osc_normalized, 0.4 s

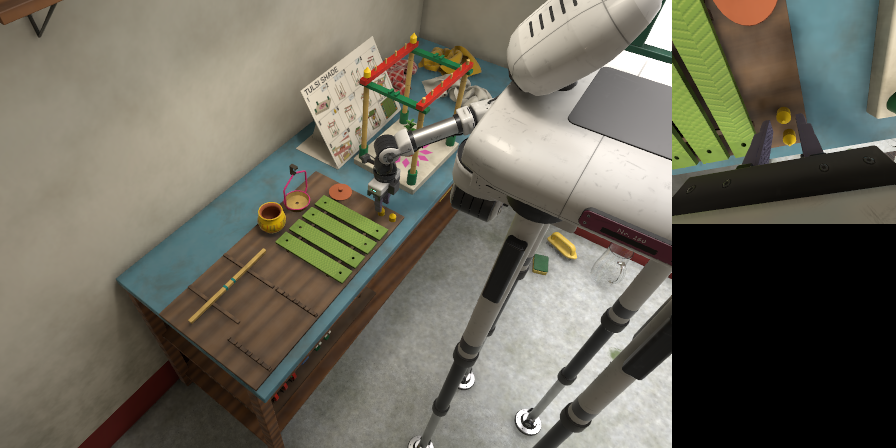R 555 -147 57, 0 0 -100, -1 -100 0, 33. Base. Camera 53 775 1189, 38 -52 -76, -81 -59 -1

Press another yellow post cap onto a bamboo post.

[-0.003, 0.000, -0.172, 0.000, 0.000, 0.000, 0.40, 0.000, 0.000, 0.000]
